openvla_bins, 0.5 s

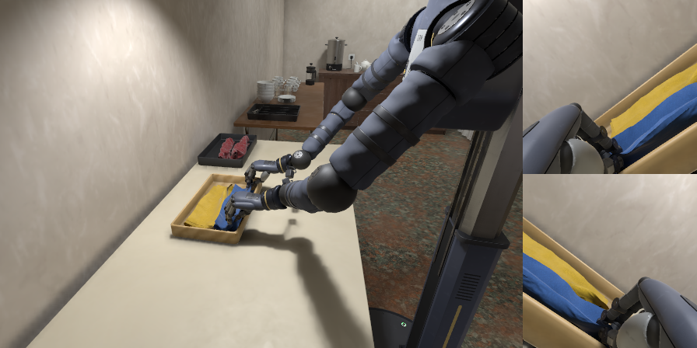R -43 41 1197, -50 73 47, -84 -53 -7, 0, tips 15 42 124, 24 52 126, 4 52 125, -13 47 122, -28 49 110. L -92 139 994, -49 73 48, 84 53 5, 0, tips 16 -38 124, 22 -50 126, 4 -50 126, -13 -47 122, -28 -49 109. Base. Camera 1409, -1 -90 -44

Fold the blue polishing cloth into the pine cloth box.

127 127 128 128 128 128 0 127 118 133 129 136 131 128 133 130 128 132 128 128 131 128 127 128 128 129 128 129 0 127 137 133 129 120 132 128 122 130 128 124 128 127 124 128 128 128 128
